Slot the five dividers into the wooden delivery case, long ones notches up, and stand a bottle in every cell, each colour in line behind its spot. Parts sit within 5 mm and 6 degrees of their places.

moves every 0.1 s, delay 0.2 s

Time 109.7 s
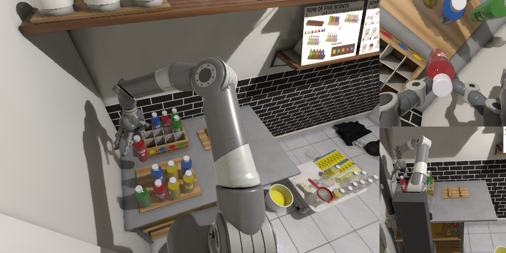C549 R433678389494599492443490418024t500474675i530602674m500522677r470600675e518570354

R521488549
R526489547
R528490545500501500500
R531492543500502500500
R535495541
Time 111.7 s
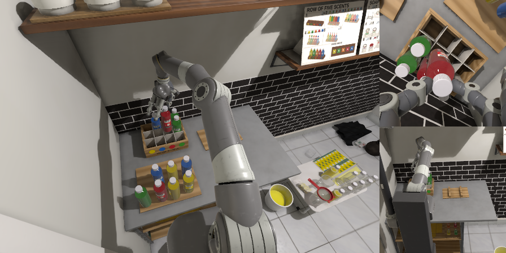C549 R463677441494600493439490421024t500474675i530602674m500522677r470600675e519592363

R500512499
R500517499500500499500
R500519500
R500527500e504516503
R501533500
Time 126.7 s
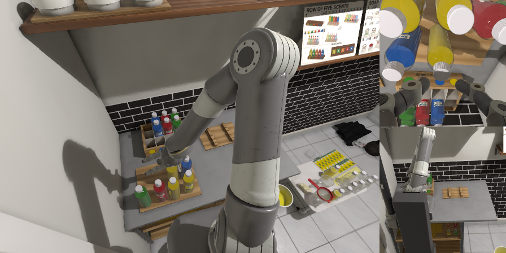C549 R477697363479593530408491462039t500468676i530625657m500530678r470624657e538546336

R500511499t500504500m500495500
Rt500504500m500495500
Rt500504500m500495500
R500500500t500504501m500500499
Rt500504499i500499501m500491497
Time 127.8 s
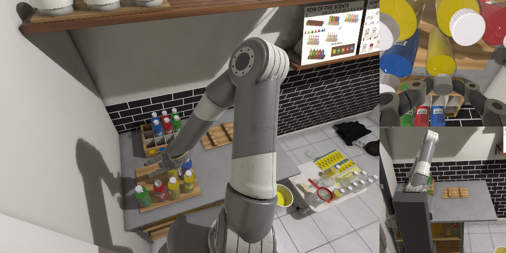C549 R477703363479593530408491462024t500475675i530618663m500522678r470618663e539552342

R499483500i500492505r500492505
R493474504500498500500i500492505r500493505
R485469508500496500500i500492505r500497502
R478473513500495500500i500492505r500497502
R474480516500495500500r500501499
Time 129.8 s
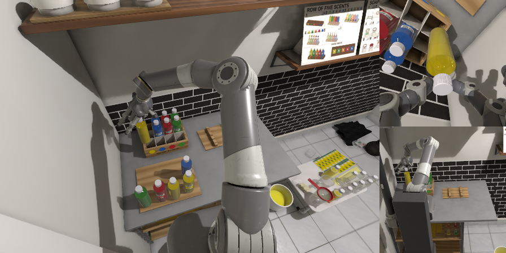C549 R431672420467593514440491421024t500475675i530599675m500522678r470603674e531574358

R496496546502492501500
R498501541502493501500
R499506536501494500500
R500512525501496500500
R500516512
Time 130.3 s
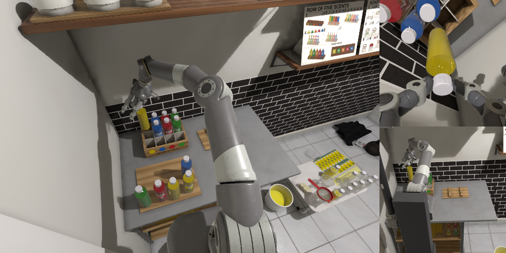C549 R428672441464593509452490413024t500475675i530599675m500522678r470603674e520590363

R501511503
hold
hold
hold
R500505500
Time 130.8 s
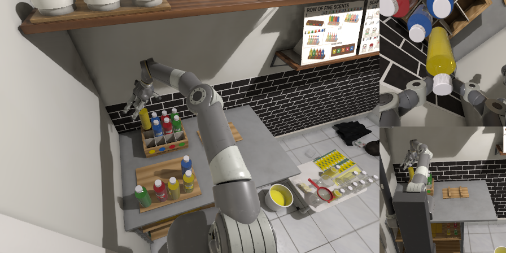C549 R427678446464593509454491412024t500475675i530599675m500522678r470603674e514599364

R501511501
R500517500
R500520500e502514503
R500528499
R501533500
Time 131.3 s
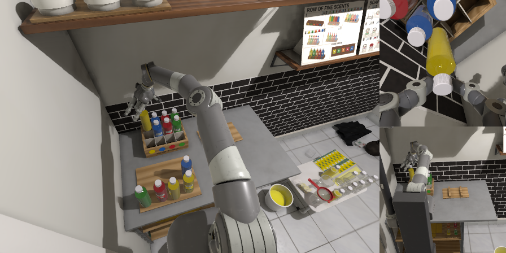C549 R427685446464593509454491412024t500475675i530599675m500522678r470603674e514603365

R501532500
R500526500
R500517499
R501511499
Ri500500499m500464483
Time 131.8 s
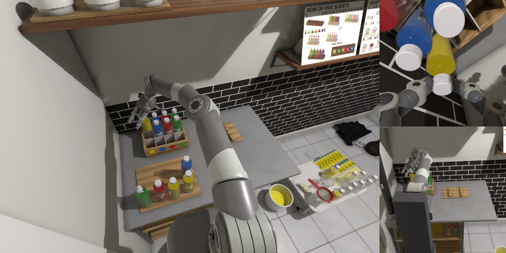C549 R427701446464593509454491412024t500475675i530599675m500522678r470603674e513613366

hold
hold
R500500500t500518493i500499501m500472488r500504498
R500499500t500506498i500499501m500490497r500501499
Rt500499500i500500501m500501500r500499500
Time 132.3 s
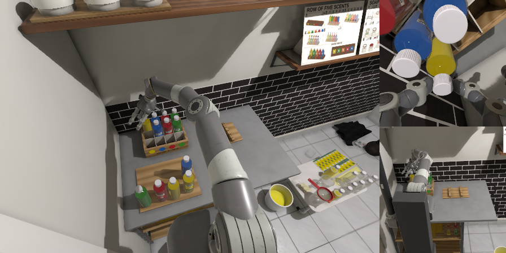C549 R427702446464593509454491412024t500475675i530599674m500522678r470603673e513613366

R500496499t500498500m500502500r500499501
R501486499t500497500m500503500
R502476496t500496500i500499500m500503500
R508474485500500499500t500494500i500510493m500506500r500510493
R514478473499500498500t500496500i500513492m500505500r500511492
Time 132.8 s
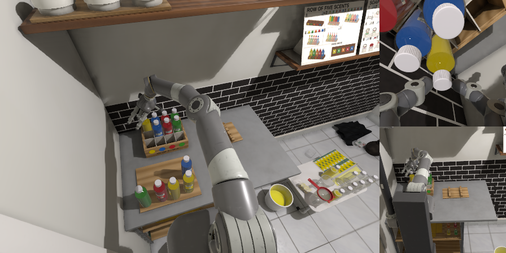C549 R427698446464593510454491412030t500472676i530599675m500525678r470604673e514611366

R518482464498500498500i500516490r500516488
R521486457498499497500i500516489r500512491e536464494
R523491452497499497500i500513490r500510492
R524494451497500497500i500509492r500506495
R524495451497500497500i500505496r500503497
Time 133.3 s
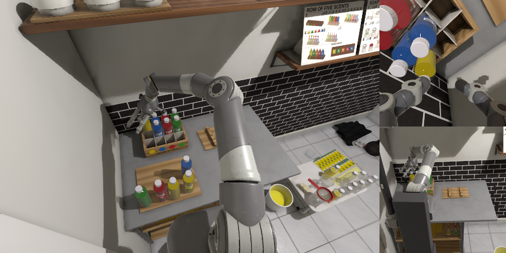C549 R438688426468594508454492412040t500467676i530620662m500531678r470622660e533588363

R523496451497500497500i500503497
R523497451497499497500i500503497
R523497452497499497500i500505496r500504496
R523497452497500497500e518476483
R523497452497500497500e516477482
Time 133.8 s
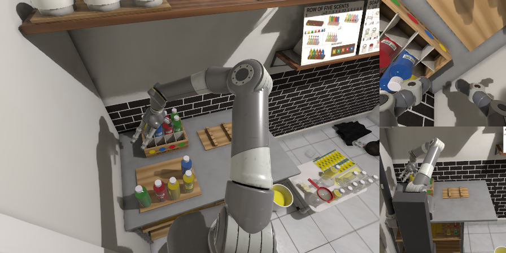C549 R452686399473596505453492412040t500467676i530621660m500531678r470621660e545570354

R523497452497500497500i500501499e513477481
R523497452497500497500e512477480
R523498451497499497500e510477479
R523498452498499497500e508478478
R522499452498500497500e507480478
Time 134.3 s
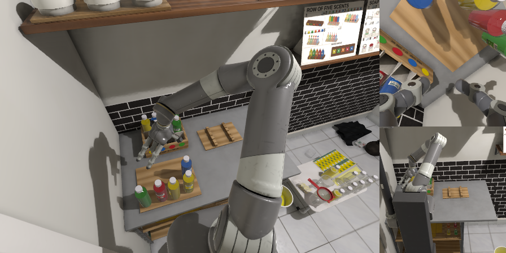C549 R464685375478597502452491412040t500467676i530625657m500531678r470622660e552558345

R523501452497500497500
R523506453497500497500
R522511455498500497500
R516516466498499498500
R509521481
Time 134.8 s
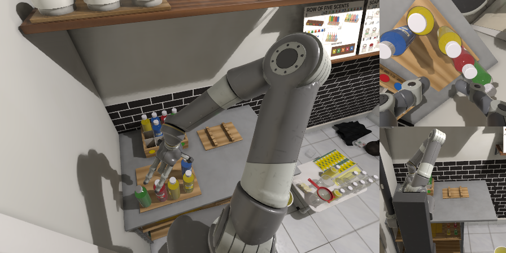C549 R478687346483599499452491413040t500467676i530625657m500531678r470622660e553544331

R503517493499500499500
R501507498
hold
hold
R500502501
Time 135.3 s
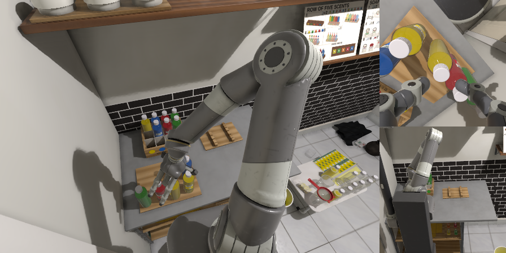C549 R481693341485599498452491413040t500467676i530625657m500531678r470622660e550545333

R499510502
R499517501t500504500m500496500r500503497
R499520500m500495500
R500519499t500504500m500495500
R501511499500500500500t500504500m500495500
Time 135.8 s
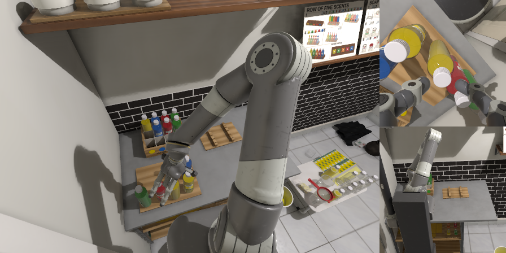C549 R481700341485599498452491413035t500470676i530625657m500528678r470621660e545548337

Rt500504500m500495500
Rt500504500m500495500
Rt500500501m500498499
Rt500509497i500497503m500485494r500502499
Rt500518493i500493506m500472488r500498502
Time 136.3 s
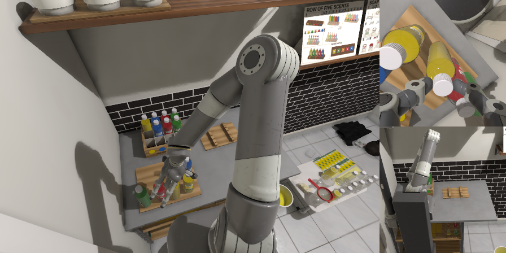C549 R481702341485599498452491413028t500473676i530625657m500524679r470621660e543549339

Rt500525489i500493506m500464482r500494505
Ri500492506m500465483r500492506
Rt500524490i500492506m500465483r500492506
R500498500i500492506r500492505
R500490500i500492505r500492505
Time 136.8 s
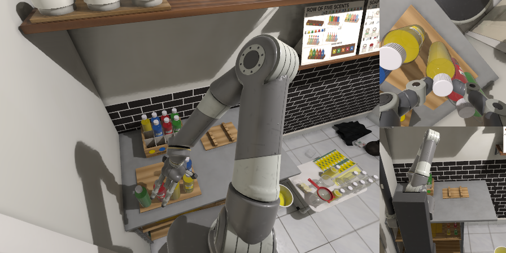C549 R481703341485599498452491413024t500475675i530615665m500522677r470614666e543549339

R500480502i500492505r500492505
R501470509i500492505r500492505
R501462519i500492505r500492505e534493483
R500462531
R499466541
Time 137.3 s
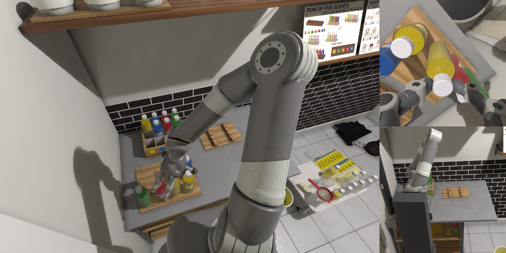C549 R481690345485599498452491413024t500475675i530604672m500522677r470603673e553545332

R496470547
R493474549
R491476549
R489476548
R486476548
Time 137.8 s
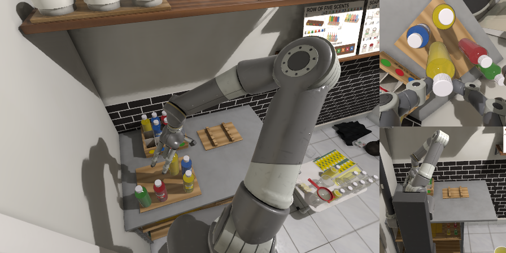C549 R478674370485599497452490413024t500475675i530600675m500522677r470599675e560549334

R483476546e489513518
R481476545e485514518
R478476544
R475476542
R472475541
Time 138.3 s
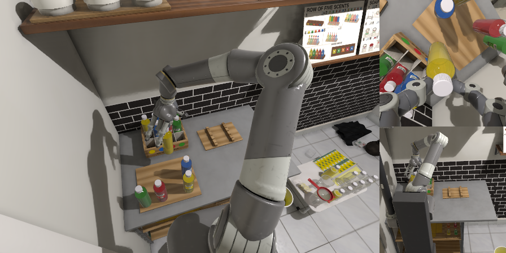C549 R468661395485599497452490413024t500475675i530600675m500522677r470599675e553556343

R470476540
R468476538
R466478535
R464481533
R463492530
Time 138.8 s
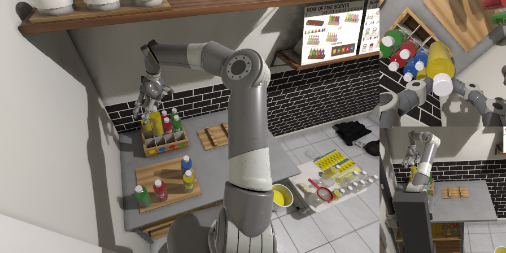C549 R451649417485599497452490413024t500475675i530600675m500522677r470599675e532565352

R463504529
R469522523
R479539515
R490548508e493530511
R498549504e503523510
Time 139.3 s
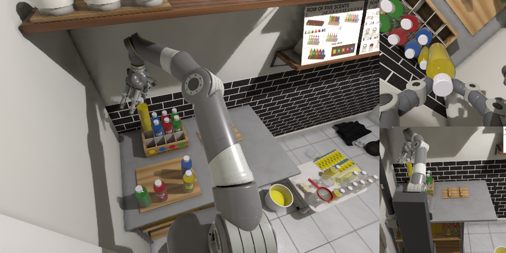C549 R433657429485599496452490413024t500475675i530600675m500522677r470599675e509583358

R501542502e506516507
R501531501
R501517499
R501505500
hold
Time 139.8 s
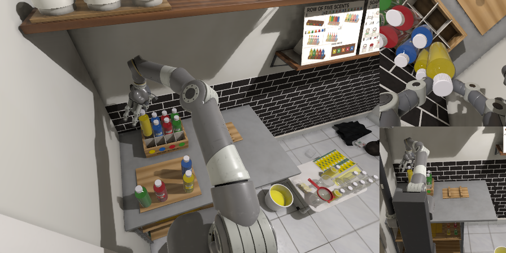C549 R432677431485599497452490413024t500475675i530600675m500522677r470599675e510593361

hold
hold
hold
R501498499
R501498499
R501498499
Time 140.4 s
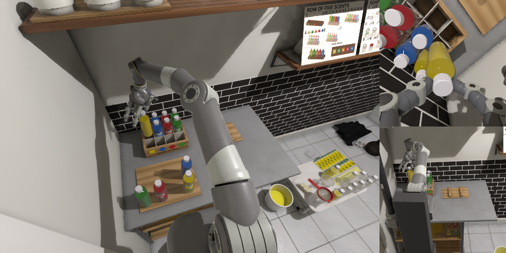C549 R432677431485599498452491413024t500475675i530600675m500522677r470599675e510593362

hold
hold
R500504499
R500511499
R500517500
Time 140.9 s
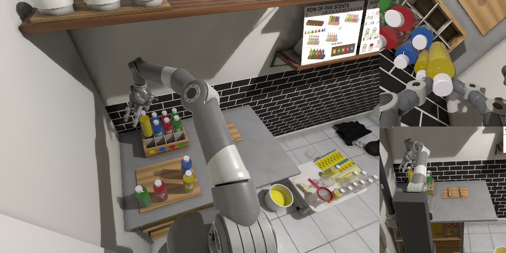C549 R432678431485599498452491413024t500475675i530600675m500522677r470599675e510593362

R500520500
R501527500
R501533499
R500532500
R500526500
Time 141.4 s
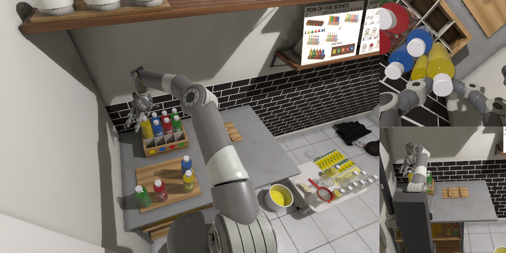C549 R432691431485599497452490413024t500475675i530600675m500522677r470599675e509598363

R501517500
R501510499
R501504500
hold
hold
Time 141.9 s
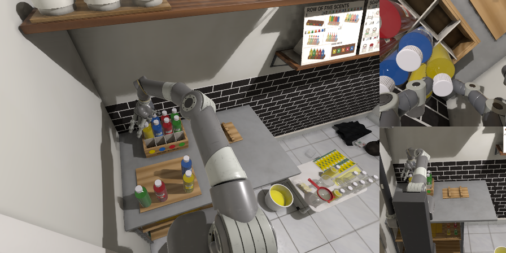C549 R432702430485599498452491413024t500475675i530600675m500522677r470599675e508605364

R500499499t500518493m500473489
R500498500t500506498m500490497
R500497500t500499500m500501500
R500495500t500498500m500502500
R501487499t500497500m500503500e504495501
R503478497t500496500m500503500
R513474488500501499500t500495500i500512493m500505500r500512492
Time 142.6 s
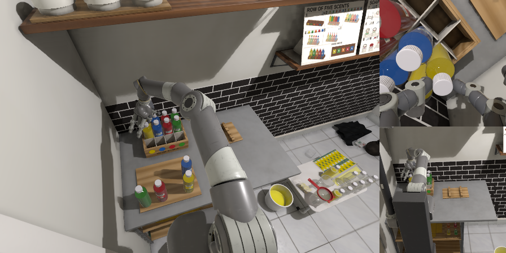C549 R432702431485599498452491413029t500472675i530600675m500524678r470599675e508605364

R523474478499502499500i500518488r500518488
R532480471498502499500t500498500i500517488r500519487
R536486467498502498500i500511492m500502500r500515489
R537491465498502498500r500509493
R536493464498502498500i500506495r500506495e538472489
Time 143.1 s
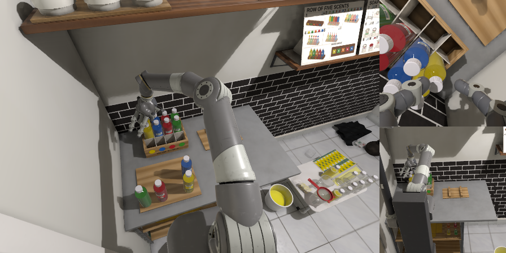C549 R443689421486599498450491414039t500467676i530613667m500529678r470617664e526585362

R537495464498502498500i500505496
R538496465497502498500i500505496
R537497465497502498500r500501499
R537497465498502498500i500505496
R537497465498502498500i500504496
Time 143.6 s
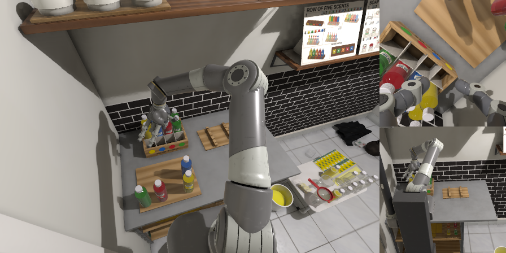C549 R464685401489599496446491416040t500467676i530620661m500530678r470624658e546569354

R537498465497503498500e527482480
R537500465497503498500i500503497e527484480
R537503466498502498500i500505496
R535508467498502498500
R531513470i500504496
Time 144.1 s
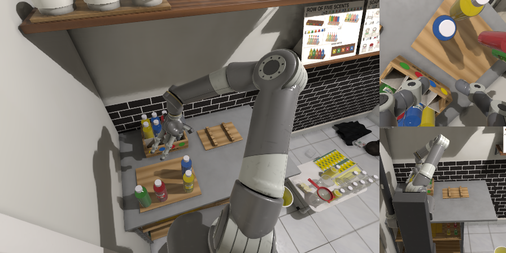C549 R483684384492600495442491419040t500467676i530621660m500530678r470624657e558560345

R520518481498501499500i500501499
R509519492
R502513498
hold
hold
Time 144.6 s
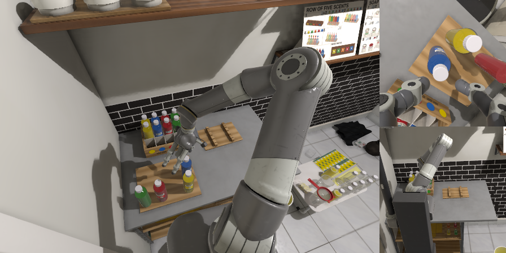C549 R497693371494600492440490421040t500467676i530625656m500530678r470624657e564557340

hold
R500500500
hold
R500500500
hold
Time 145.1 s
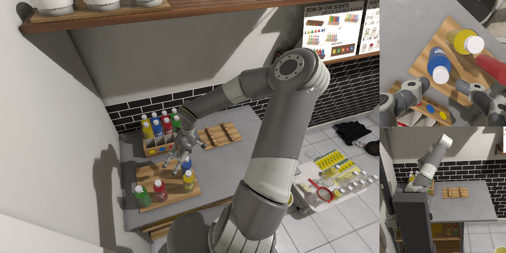C549 R497693371494600492440490421040t500467676i530625657m500530678r470624657e564557340

hold
R500510500
R500519500t500503500m500496500
R500521500t500504500m500495500
R500518501t500504500e498512510
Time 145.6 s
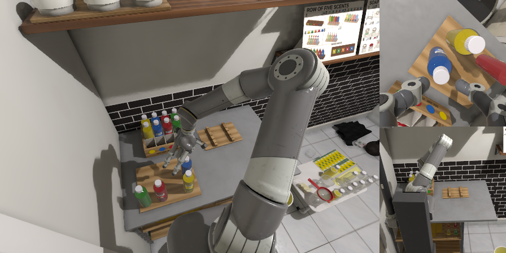C549 R497695372494600492440490421040t500467676i530625657m500530678r470625657e564558342

R500511500t500504500m500495500e500508506
Rt500504500m500495500e500502502
Rt500504500m500495500
Rt500501500m500501500
Rt500508497i500497503m500487495r500497502
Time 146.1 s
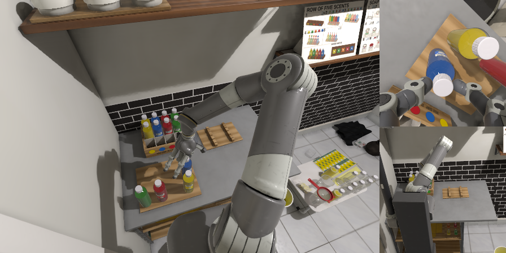C549 R497703372494600492440490421029t500472676i530625657m500525678r470624657e563563346

Rt500516494i500493506m500473489r500493506
Rt500524490i500493506m500462482r500493506
Rt500523491i500492506m500465483r500492506
Rt500524491i500492506m500465483r500492506
R500498500i500492506r500492506
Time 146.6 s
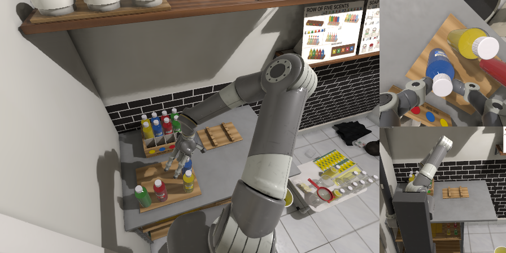C549 R497703372494600492440490421024t500474675i530619662m500522677r470618662e563563346

R500492500i500492505r500492505
R499483500i500492505r500492505
R495474505i500492505r500492505
R490467512i500492505r500492505
R482467521i500492504r500492504
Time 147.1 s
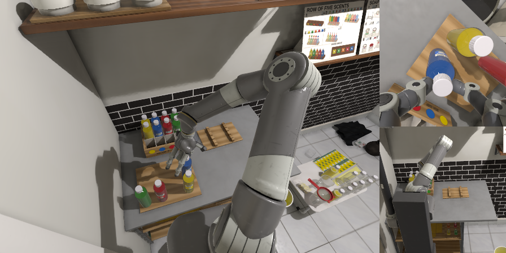C549 R496696372494600492440490421024t500474675i530606671m500522677r470606671e563560343

R475470528
R471474532e484507511
R470478534i500496502r500496501
R469480535
R469482535
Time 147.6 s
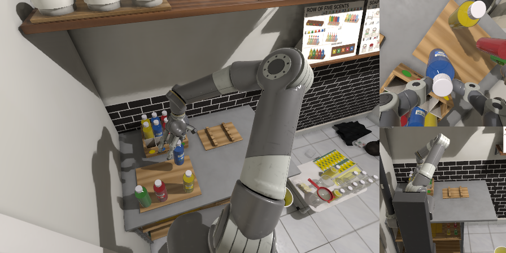C549 R482681388494600492440490421024t500474675i530598675m500522677r470597675e556560346

R468484535
R468485536
R468486537
R469489536e468521515
R470497534e468525515
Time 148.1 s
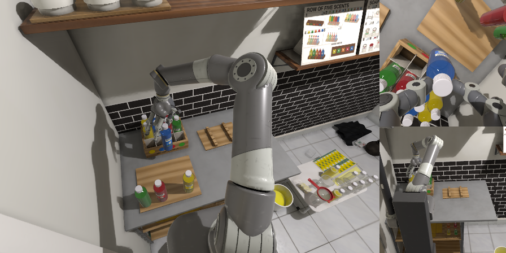C549 R464672407494599491440490421024t500474675i530595676m500522677r470594676e539568354

R473505530e468526513
R483512519
R494515508
R501509502
hold
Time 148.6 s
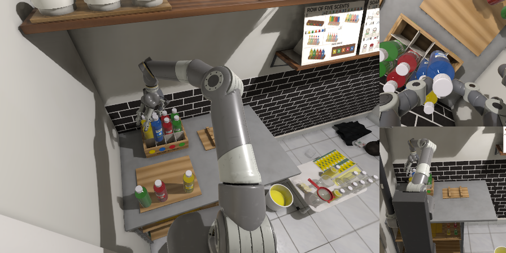C549 R452676420494599491440490421024t500474675i530595676m500522677r470594676e526579359

R500499499
hold
hold
R501503500501500500500
R500510500
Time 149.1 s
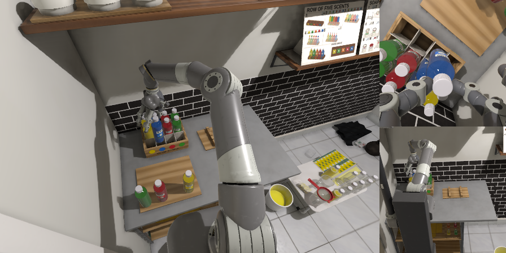C549 R452678420494600492440490421024t500474675i530595676m500522677r470594676e526581360

R500516500
R500520500
R500527499
R500533499
R500532499
